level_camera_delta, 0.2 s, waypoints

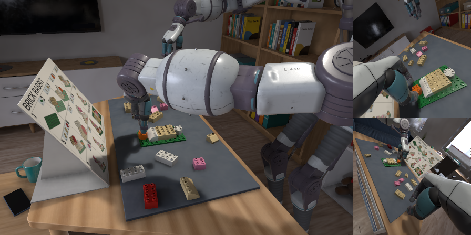R -16 289 1142, 0 100 0, -64 0 -77, 4, tips 21 40 153, 24 75 155, 8 54 93. L -115 401 707, -1 100 5, 31 5 -95, 16, tips 22 -32 153, 23 -83 155, 9 -54 93. Camera 471, 0 47 88, 100 -1 0

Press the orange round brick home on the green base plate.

R500500500t500500500i500500500m500500500 L500502501502494500495t500498500i501506500m500500500
